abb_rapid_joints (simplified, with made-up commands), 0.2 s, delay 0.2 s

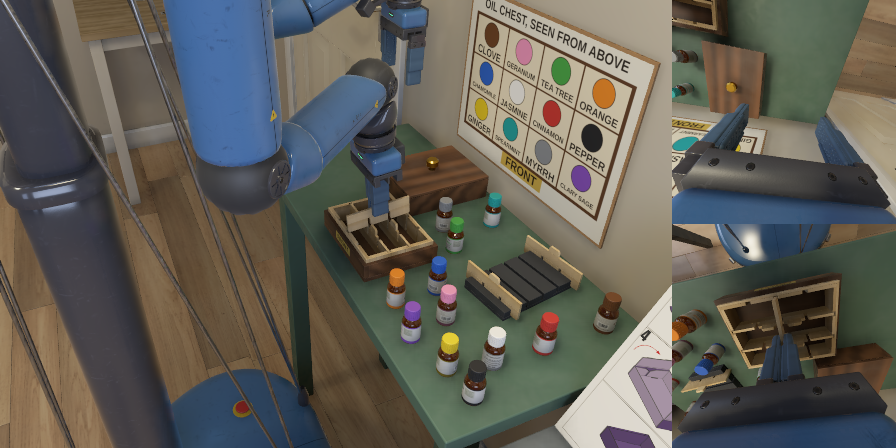R joints -40 -6 98 -3 -88 40, 344 -13 82, 9 0 -100, 0 100 0, 3. L joints 2 13 99 0 -112 -2, 505 231 210, 0 0 -100, 0 100 0, 94. Torso joints 831. Base. Camera -34 -762 657, 30 75 -59, 92 -38 -1
T_ROB_R: MoveAbsJ [-39.7,-6.1,98.1,-3.2,-88.0,39.8], v10, fine, tool0;
T_ROB_R: g_MoveTo 3.0;
T_ROB_L: MoveAbsJ [2.1,12.9,99.1,0.0,-111.9,-2.1], v10, fine, tool0;
T_ROB_L: g_MoveTo 94.0;
Set_torso [830.5];
Set_base [0.0,0.0,0.0];

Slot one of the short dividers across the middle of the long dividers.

T_ROB_R: MoveAbsJ [-39.1,-5.5,95.3,-2.2,-86.8,39.3], v60, fine, tool0;
T_ROB_R: g_MoveTo 0.3;
T_ROB_L: MoveAbsJ [2.1,12.8,99.1,0.0,-112.0,-2.1], v10, fine, tool0;
Set_base [-0.1,-0.1,0.0];
